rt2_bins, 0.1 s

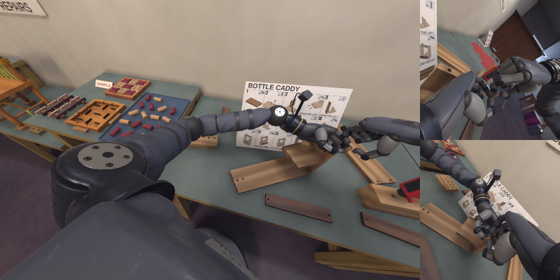R 542 -102 245, 1 11 -99, 52 85 10, 7, tips 17 31 106, 18 62 107, 7 44 74, -10 41 66, -21 39 60. L 537 -108 226, -52 -85 -8, -85 51 13, 0, tips 18 -36 106, 19 -54 107, 7 -45 65, -10 -42 57, -22 -41 52. Base. Head 40 51. Camera 109 49 568, 48 41 -77, 64 -77 0

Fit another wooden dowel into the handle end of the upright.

0 128 128 126 128 128 128 237 128 128 128 128 128 128 128 128 128 128 128 128 128 128 128 128 128 128 128 128 128 254 128 128 128 128 128 128 128 128 128 128 128 128 128 128 128 128 128 128 128 128
